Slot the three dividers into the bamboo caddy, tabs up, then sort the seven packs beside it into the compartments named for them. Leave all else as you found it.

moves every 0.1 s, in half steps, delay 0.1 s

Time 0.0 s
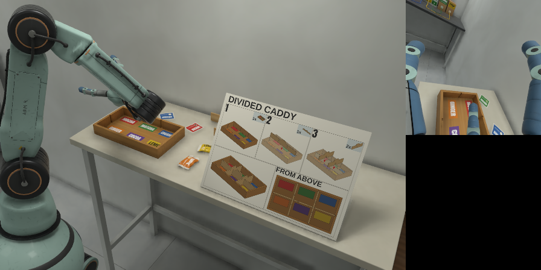C533 R423635536437507577577499563142t500418647i571541647m429541647e401571473

hold
B504497497
B515490489
B527482481
B533478477
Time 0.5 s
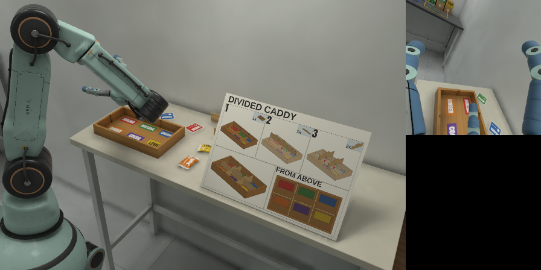C533 R431635537439507579579499561142t500418647i571541647m429541647e408571475

B530480479
B518488486
hold
hold
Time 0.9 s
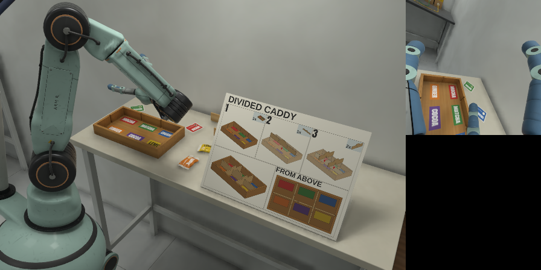C533 R445635540442507582582499558142t500418647i571541647m429541647e419571479

hold
hold
hold
hold
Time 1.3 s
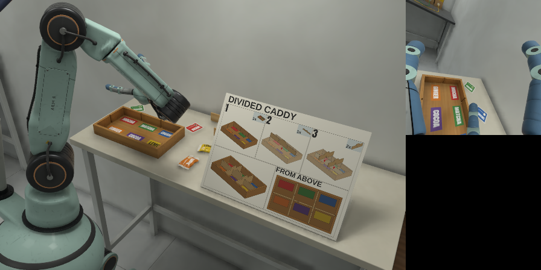C533 R444635539442507581582499558142t500418647i571541647m429541647e418571478

hold
R511502501493496492500t500512500i490494500m510494500
R522504505485492482500
R535508508481490476500t500510499i491495499m509495499
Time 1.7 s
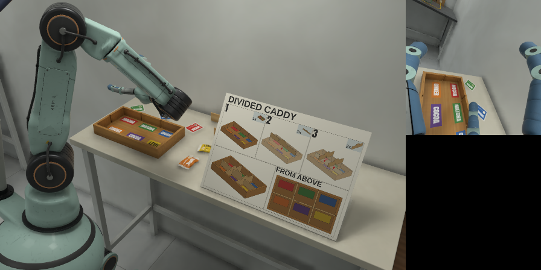C533 R445636539441512580580498559134t500425647i565537647m435537647e418571478

R547512510480490475500t500507499i491495499m509495499
R560516511480492475500t500506500i490495500m510495500
R568520513480494475500t500506500i490494500m510494500
R577522513481494473500t500506500i489494500m511494500
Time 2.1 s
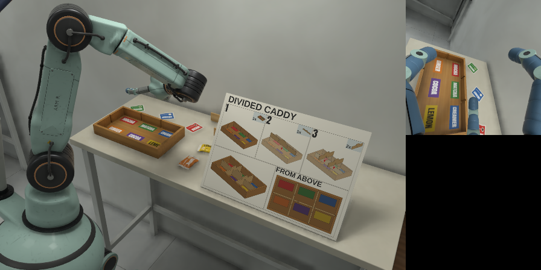C533 R456639541440535572575493566109t500435647i553531647m447531647e421572480

R588524515479494472500t500507500i490494500m510494500
R592528515477496471500t500508500i490494500m510494500
R596530517478498469500t500508500i490494500m510494500
R594530516480498470500t500509500i490494500m510494500
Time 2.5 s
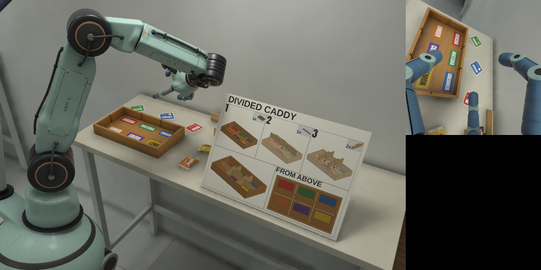C533 R476646544446558562570489571085t500444647i541524647m459524647e431576483

R594530516482500471500t500509500i490494500m510494500
R599532516482500471500t500511500i490494500m510494500
R596534517483500470500t500512500i489494500m511494500
R594536516481500469500t500512500i489494500m511494500
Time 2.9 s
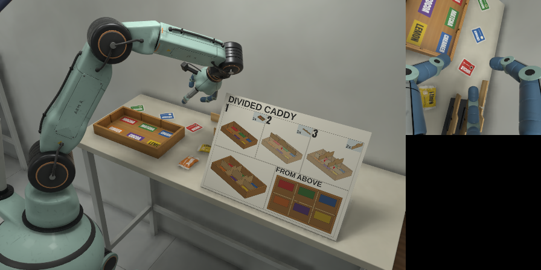C533 R497653547459576551566485574058t500456647i529517647m471517647e442583487

R594538516481502469500t500512500i490494500m510494500
R590540518481502469500t500512500i495497500m505497500
R588540519481500469500t500512500i496498500m504498500
R583542519481500469500t500503499i495497498m505497498
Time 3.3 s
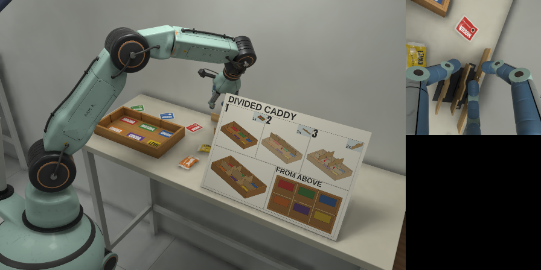C533 R518661550478589539562482577033t500472647i519511647m481511647e451591492

R577542518481500469500t500512494i481489490m519489490
R566540516483500470500t500504499i496497498m504497498
R553536516482498471500t500514495i487492492m513492492
R538532514481498473500t500497503i510506505m490506505
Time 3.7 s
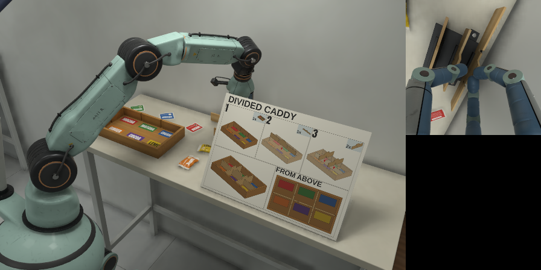C533 R534670554498596526557480580009t500481644i508505642m491505642e458600498

R523526513483496477500t500499501i502501502m498501502
R510514506t500494504i510507505m490506505
R502506501496500495500t500498502
Ri505503502m495503502
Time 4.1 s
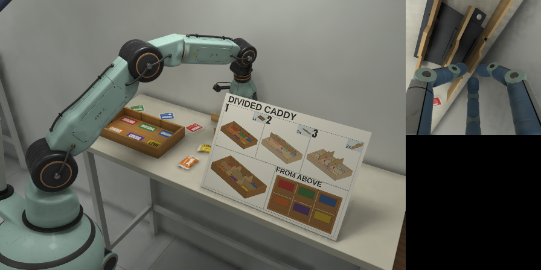C533 R539674555510598517552481583021t500480646i515509646m485508646e458603503

hold
hold
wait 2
R498500499
hold
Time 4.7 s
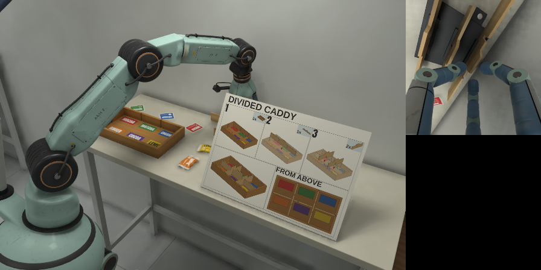C533 R539675555510598516552481583024t500480647i517510646m483509646e458602503

hold
hold
R506510506
R509520512
R511530513
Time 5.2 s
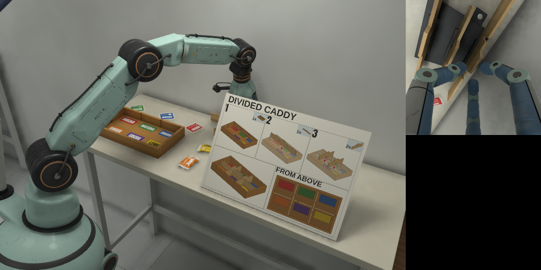C533 R539675556510598516552481583024t500480647i517510646m483509646e458603503

R509532512500498500500
R505532507
R503528504
R500518500
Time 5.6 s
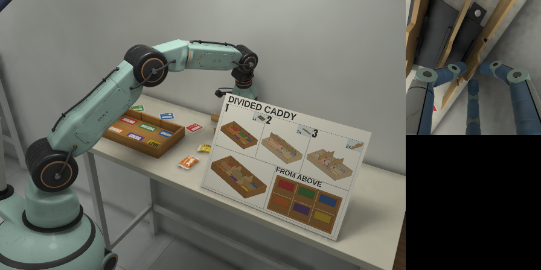C533 R541682558510598516552481583024t500480647i517510646m483509646e461607505

R500506500
hold
Rt500505500i496498500m504498500
hold
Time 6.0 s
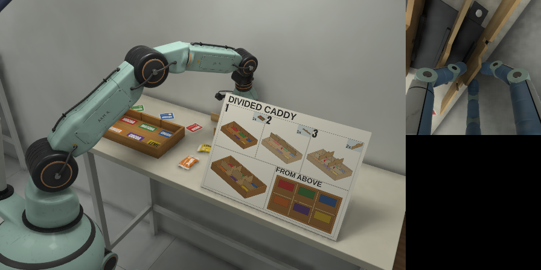C533 R541684558510598516552481583024t500480647i517510646m483509646e461608505

Rt500505500i496498500m504498500
Rt500505500i496498500m504498500
Rt500505500i496498500m504498500
Rt500505500i496497500m504498500
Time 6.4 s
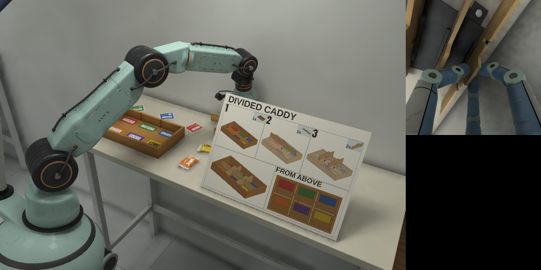C533 R541684558510598516552481583012t500487647i512507647m488507647e461608505

Rt500500499i496497500m505497500
Ri495497499
Rt500500499i495496499m505496499
Ri495496499m505496499
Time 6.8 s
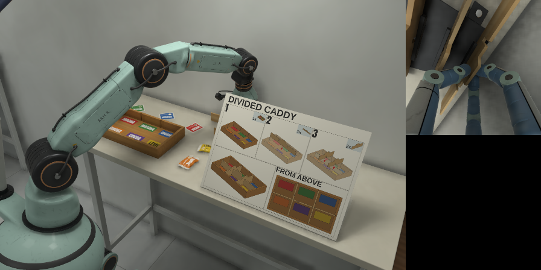C533 R541684558510598516552481583007t500486647i509506647m491506647e461608505

Rt500505498i494496497m506496496
Rt500514493i485491489m516491489
Rt500521488i477486480m524486480
Rt500522487i476486479m525486479
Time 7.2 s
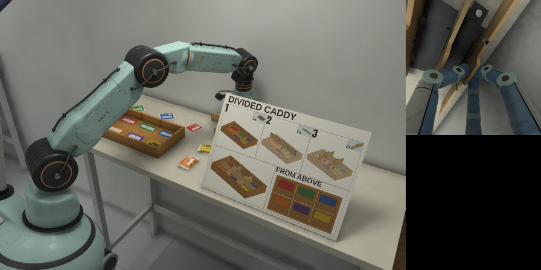C533 R541684558510598516552481583002t500487647i506504646m494504646e461608505

R500500500
Rm524486480
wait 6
R502484501
R497468501
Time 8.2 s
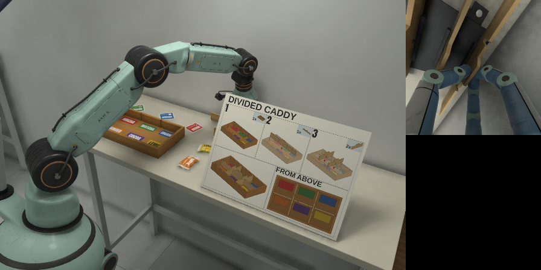C533 R541684558510598516552481583000t500488646i505503646m495503646e461608505

R478456499501502498500
R454448500i477486481
R430450498500502500500
R411460496497502501500
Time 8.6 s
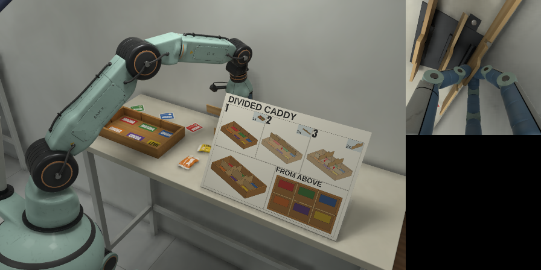C533 R532673558511598517553480583000t500488646i505503645m495503646e453597503

R401472497
R399480496
R397486495496500503500
R395488496495502504500
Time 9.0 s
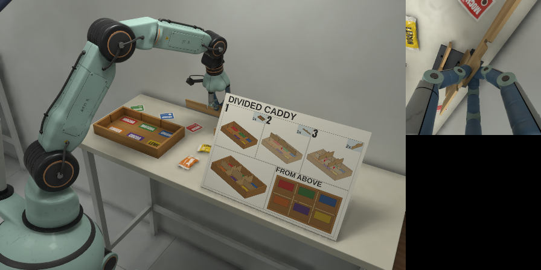C533 R513668557512598515553481583000t500488646i505503645m495503646e440587499

R397490495
R397492495495500504500
R397496495
R397498495495500504500
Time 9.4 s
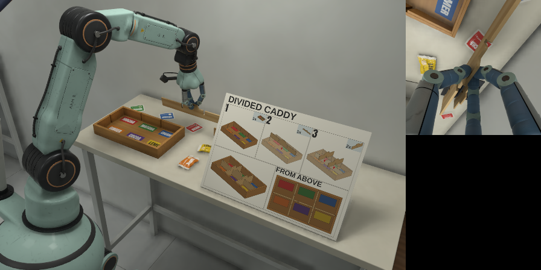C533 R491667556510599513554484583000t500488646i505503645m495503646e426578493

R395500494494500506500
R399500496
R397504495494498506500
R395506494493498508500
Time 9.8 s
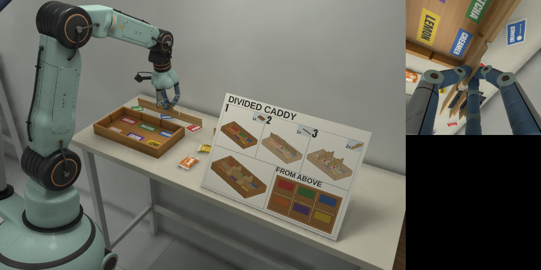C533 R468667555508599510554487583000t500488646i505503645m495503646e416572486

R399512496492498507500
R408518497492498507500
R433522497491498509500
R457524499490500510500
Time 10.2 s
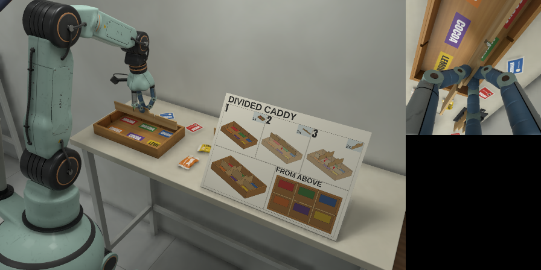C533 R446671553503600503553496585000t500488646i505503645m495503646e411570481

R481516501
Rt500517490m524488481
hold
Rt500500502i498501501m502501501
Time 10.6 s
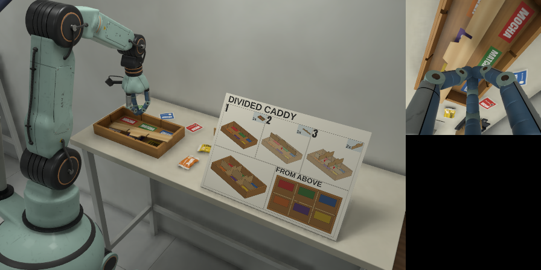C533 R444673553501600500554499584000t500492645i505501645m495501645e411571483

Rt500501502i498501502
Rt500501501i498500501m502500501
Rt500492503i507505503m493505503
Rt500472507i523514507m476514507
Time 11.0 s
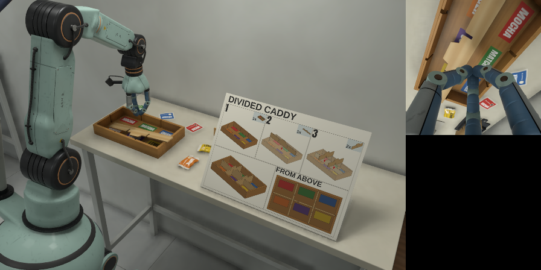C533 R444673553500600500554500584001t500490647i506503648m493504648e412571483

Rt500444504i547528504m452528504
Rt500444498i550529499m450529499
Rt500459493i543525492m464521495
Rt500479494m476514493
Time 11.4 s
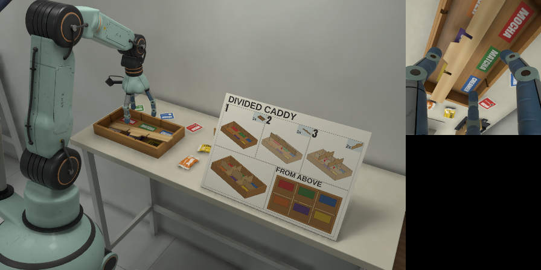C533 R444673553500600500554500584111t500433651i553531653m446531653e412571483

Rt500492497m487508495
Rt500497499
Rt500498499
hold
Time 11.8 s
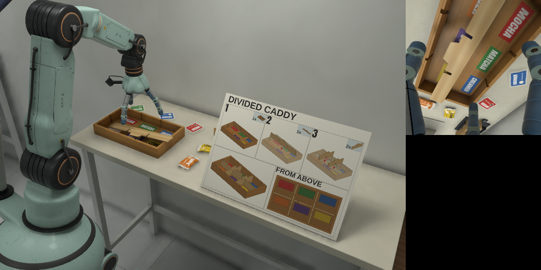C533 R444673553500600500554500584142t500419647i571541647m429541647e412571483

R500500500500496500500t500504500i495497500m505497499
R500500500498486499500t500513500i490494500m510494500
R499502497497476498500i490494500
R498502495497468498500t500509499i491494499m509495499
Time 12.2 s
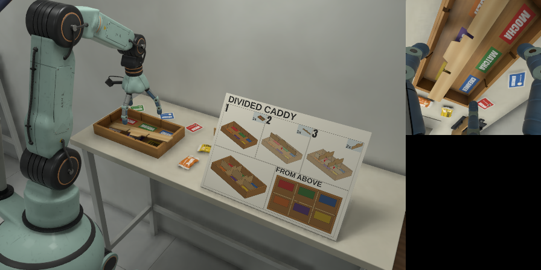C533 R444673553501600499545500589126t500430647i561536647m438536647e412571483

R499502493497464498500t500506500i491494500m509495500
R500502488497464498500t500505500i490494500m509495500
R500504488495466497500t500505500i489494500m510494500
R499504486496466495500t500506500i490494500m510494500
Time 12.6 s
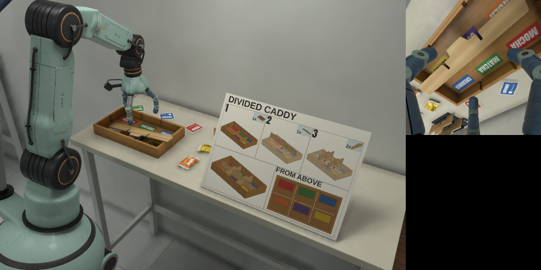C533 R444673551503600497520502598104t500437647i550528647m449530647e411571482

R499506486496466495500t500507500i490494500m510494500
R499506486497466498500t500508500i490494497m510494499
R499510486497464498500t500509500i489494494m510494496
R499512486495464497500t500509500m510494492
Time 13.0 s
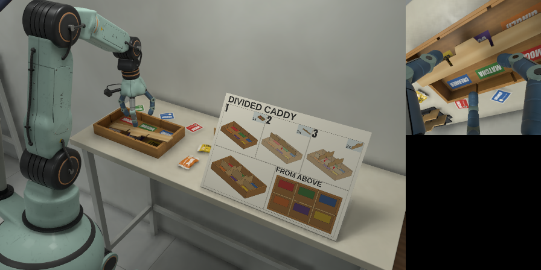C533 R443675548506600496497505600082t500445647i539522645m460523646e411570481

R498516487495466497500t500509500i495498495m506497494
R497520489495466497500t500511495i498499497m503498496
R498522492497466496500t500509494i500500499m500500499
R499524493497468498500t500505500i494496497m507496497
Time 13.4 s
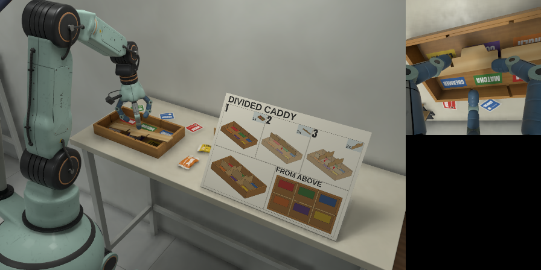C533 R443678545510599494471508595061t500458644i532518639m468518639e410570481

R502522497497474498500t500501500i500500499m500500499
R501516498498486499500t500504497i498499499m502499499
Rt500511494i492496497m508496497
Rt500501497i502501501m498501501
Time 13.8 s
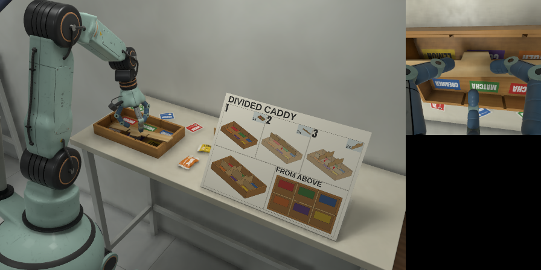C533 R443682545512599494457510589050t500465640i528516637m472516637e411571482

Rt500499497i502501499m498501499
Rt500497500i502501500m497501500
Rt500504498i495497497m505497497
Rt500501499i501500500m499500500
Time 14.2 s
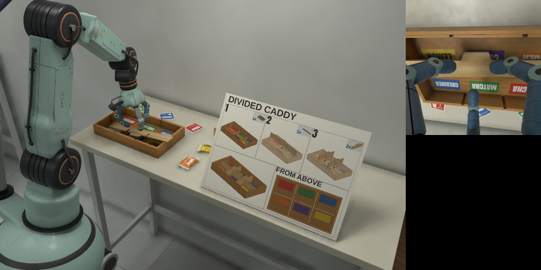C533 R443682545512599494457510590050t500466638i528516636m472516636e411571482

Rt500500498i503501500m498501500
Rt500498499
hold
Rm499501500
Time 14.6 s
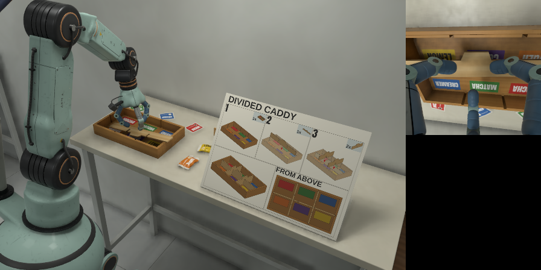C533 R443682545512599494457510590053t500465636i530517636m471517636e411571482

R500508500498498499500
R499516502
R499520502
R500520500
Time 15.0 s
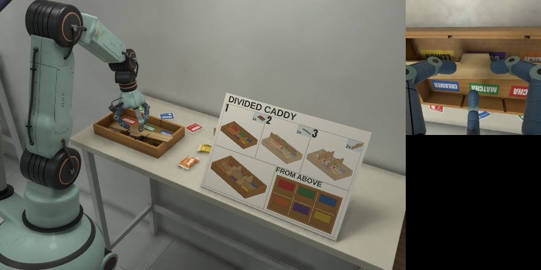C533 R443684545512599494456511589054t500465636i531517636m470517636e411571483

R498520499
R498520499
R500520500498500499500
R500518500
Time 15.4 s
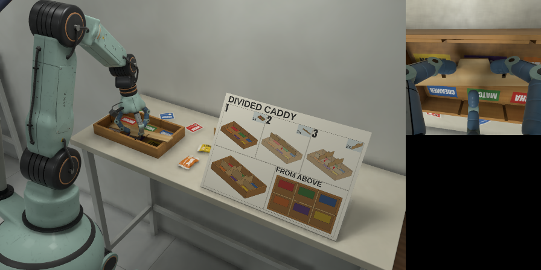C533 R443689545512599493456511589054t500465636i531517636m470517636e412572486

R500512500
R500504500
hold
Ri495498496m504498496
hold
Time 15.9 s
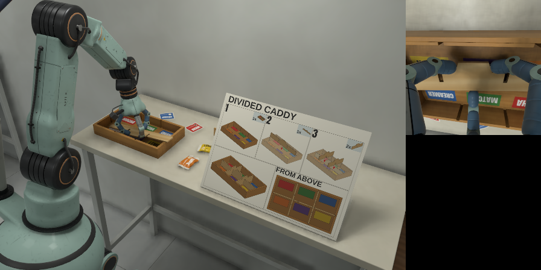C533 R443691545512599493456512589054t500465636i531517636m470517636e413572488

Rt500501499i500501500m504498497
Rt500502499i500499501m500500501
R500502500t500505498i496497499m502498500
hold
Rt500504498i495497497m503498499
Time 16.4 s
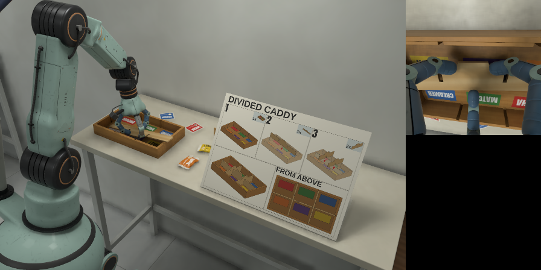C533 R443691545513599493456512589048t500467635i528516633m473516633e413572487

hold
R502504501
hold
R500504500
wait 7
R500496500
R500488500
R500484500
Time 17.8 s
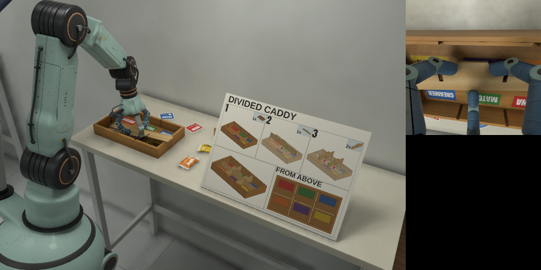C533 R443690545512599493456512589048t500467634i528516633m473516633e413572487

R500482500
R500480500
R500480500
R500482500
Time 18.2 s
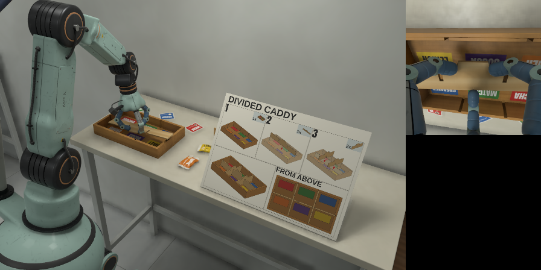C533 R443686545512599493456512589048t500467635i528516633m473516633e412571484

R500482500
R500482500
R500482500
R500482500
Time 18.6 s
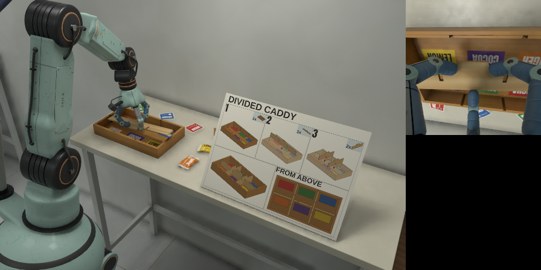C533 R443682545512599493456512589048t500467635i528516633m473516633e411571482

R500482500
hold
R500496500
hold
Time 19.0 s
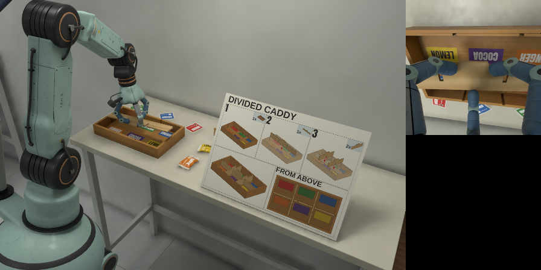C533 R443679545512599493456512589048t500467635i528516633m473516633e410570481

hold
R506490485501500503500
R515482465502500505500
R527484435502498505500
R535494412503498504500m504498498
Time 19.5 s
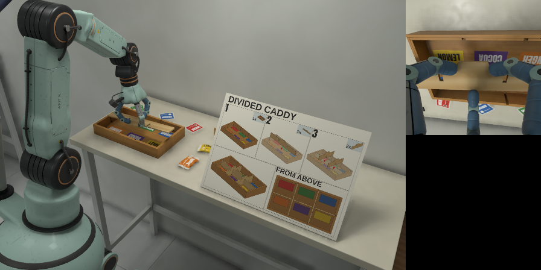C533 R446677537509599494455510589048t500467635i528516633m473516633e408569475

R539506401503498504500
R540512399
R542520395501500503500
R541526397500500504500
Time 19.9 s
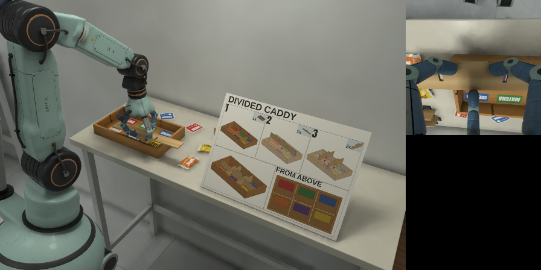C533 R455679516506600497454506589048t500467635i528516633m473516633e400567467

R540534403500498504500
R535542417501498503500
R525544438501498503500
R513538464
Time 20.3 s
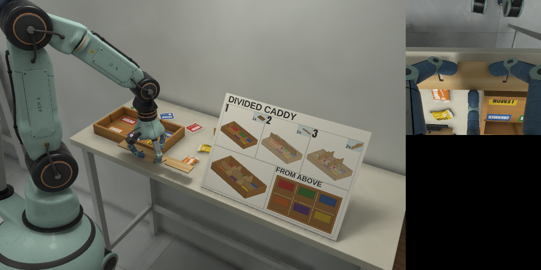C533 R461686499503600498453503588048t500467635i528516633m473516633e399568470

R507526483
hold
hold
hold
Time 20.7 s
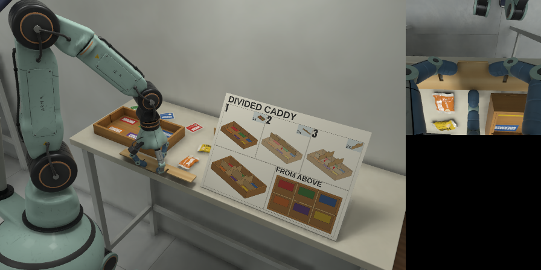C533 R462691496503600498453503588048t500467635i528516633m473516633e403568473

R500508500
R500516500499500502500
R500520500
R500518500
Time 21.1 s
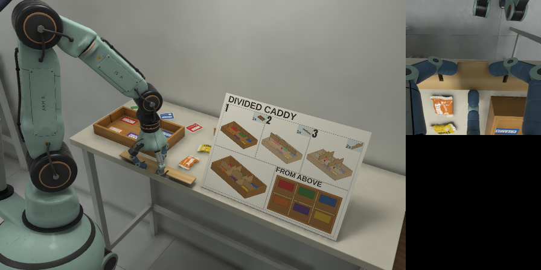C533 R462693496502600497453503588048t500467635i528516633m473516633e404568474

R498518499
R501516498t500502500i497497499m503499499
Rt500501500i499499500m501500500
R500500500t500499501i501501501m499501500
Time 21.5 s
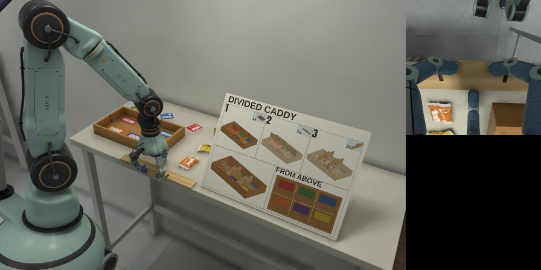C533 R462696496502600497453503588048t500467635i528516633m473516633e408569476

R500496500t500496504i503502504m497502502
R500494500i504502505m496502503
R500494500t500498502m495503505
R500494500m497502504
